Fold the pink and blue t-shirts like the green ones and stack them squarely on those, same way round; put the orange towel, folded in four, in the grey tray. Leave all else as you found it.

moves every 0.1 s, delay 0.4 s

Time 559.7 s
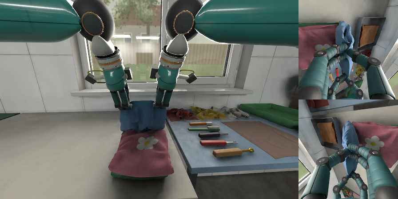C515 R511528335487585552502552415000t500497641i512507644m488507645e589484283 L482528334511584552497447585000t500505643i512490646m488491645e404482279 E500515

R500506490 L500505490
R500503493501500500500 L500503493
R500502496 L500502496501500500500
R500501498
hold
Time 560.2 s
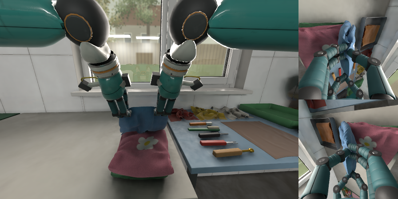C515 R511531329487583555502555417000t500497641i512507644m488507645e591486282 L482531328511583555497445583000t500505643i512490646m488491645e403484278 E500515

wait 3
R500501499 L500501499
R500502498 L500503497
R500505496501500500500 L501505495501500500500
R500507494502500501500 L501507494
R501509491502500501500 L500509492502500501500
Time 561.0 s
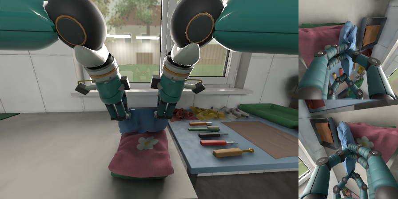C515 R511532327487582555502556417000t500497641i512507644m488507645e592487281 L482532327511582556497444583000t500505643i512490645m488491645e402484278 E500515

R501510491502500500500 L500510491
R501511491502500500500 L501510491502500500500
R501511491502500500500 L501511491502500500500
R501511491502500500500 L501511491502500500500
R500511492502500500500 L500511492503500500500
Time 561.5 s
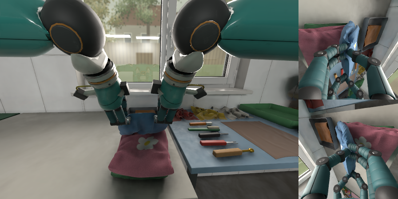C515 R511536324486581558502558419000t500497641i512507644m488507645e593490280 L482536323510581558498442581000t500505643i512490645m488491645e402487278 E500515

R500512492502500500500 L500512492
R501512492502500500500 L501512492502500500500
R501512493502500500500 L501512492502500500500
R500512493502500500500 L501512493503500500500
R500513493503500500500 L500513494503500500500
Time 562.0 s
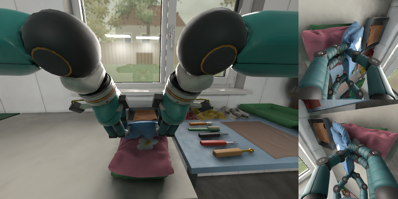C515 R511542319486578561502561421000t500497641i512507644m488507645e593495279 L482542319510578561498439579000t500505643i512490645m488491645e402492276 E500515

R500512494503500500500 L500513494502500500500
R501512495502500500500 L500512495502500500500
R500510497502500500500 L501509496502500500500
R500507498 L500507497502500500500
R500504499501500500500 L500504499
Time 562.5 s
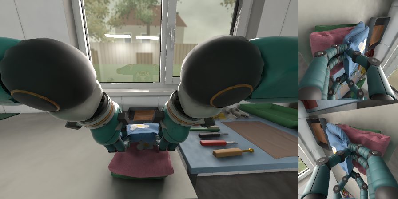C515 R511549316486575564502565424000t500497641i512507644m488507645e594500277 L483549315510576565498435576000t500505643i512490645m488491645e402497275 E500515

R500502499 L500502499
hold
R500500500
hold
hold
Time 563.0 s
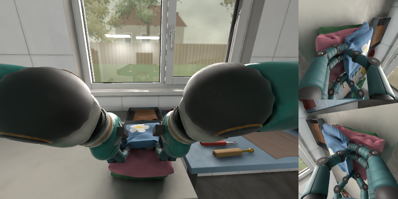C515 R512552315486574566502567426000t500497641i512507644m488507645e594502276 L483552314510574567498433574000t500505643i512490645m488491645e402500274 E500515

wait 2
R500500498 L500500499
R500500496499500500500 L500500497499500500500
R501501495 L500501494
R501500494499500500500 L501501493499500500500
R501501493498500500500 L501501493498500500500
R501501493 L501500493
R501501494499500500500 L500500494499500500500
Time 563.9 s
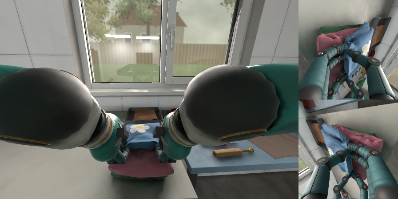C515 R512552314486574565502566425000t500497641i512507644m488507645e594503276 L483552313510574566498434575000t500505643i512490645m488491645e402500274 E500515

R500500495 L500501496
L500500498
L500500499
hold
hold
